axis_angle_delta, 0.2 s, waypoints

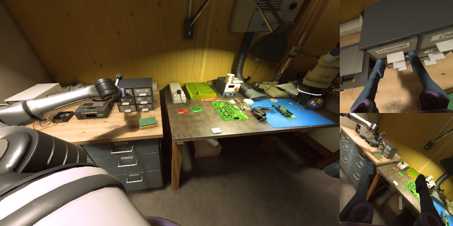R 415 -124 271, 23 97 -7, 94 -20 27, 100. L 398 633 129, 56 57 -60, 71 -70 0, 58. Camera 108 54 451, 63 50 -60, 62 -78 0

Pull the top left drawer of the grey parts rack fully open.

right position: 0.0 0.0 0.0
left position: 0.2 0.3 -0.1; rotation: 0.49 -0.69 -0.54 0.1
